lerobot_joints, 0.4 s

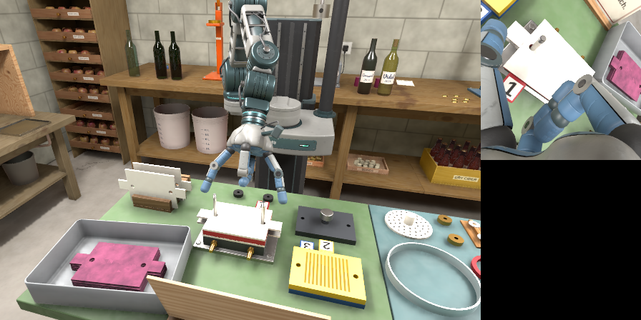R joints 89 -113 23 113 15 8 108, 561 -39 119, 62 -1 -79, -2 -100 0, 160, tips 0 -93 157, -23 0 97, 0 92 158, 14 0 130. Torso joints 546. Base. Camera 1117 76 510, -86 -19 -48, -22 98 1
{"j1.pos": 88.8, "j2.pos": -113.1, "j3.pos": 23.4, "j4.pos": 112.6, "j5.pos": 15.5, "j6.pos": 8.4, "j7.pos": 108.2, "grip.pos": 100, "thumb_x.pos": 0.0, "thumb_y.pos": -93.3, "thumb_z.pos": 157.2, "index_x.pos": -23.0, "index_y.pos": 0.0, "index_z.pos": 97.1, "middle_x.pos": 0.0, "middle_y.pos": 91.6, "middle_z.pos": 157.6, "ring_x.pos": 14.3, "ring_y.pos": 0.0, "ring_z.pos": 130.0, "t1.pos": 545.6, "forward.pos": 0.0, "left.pos": 0.0, "turn_left.pos": 0.0}

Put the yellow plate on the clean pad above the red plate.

{"j1.pos": 76.5, "j2.pos": -108.5, "j3.pos": 26.7, "j4.pos": 94.9, "j5.pos": 19.4, "j6.pos": 29.8, "j7.pos": 109.4, "grip.pos": 100, "thumb_x.pos": 0.0, "thumb_y.pos": -93.8, "thumb_z.pos": 157.3, "index_x.pos": -23.7, "index_y.pos": 0.0, "index_z.pos": 98.4, "middle_x.pos": 0.0, "middle_y.pos": 92.1, "middle_z.pos": 157.0, "ring_x.pos": 16.7, "ring_y.pos": 0.0, "ring_z.pos": 127.7, "t1.pos": 545.0, "forward.pos": 0.0, "left.pos": 0.0, "turn_left.pos": 0.0}
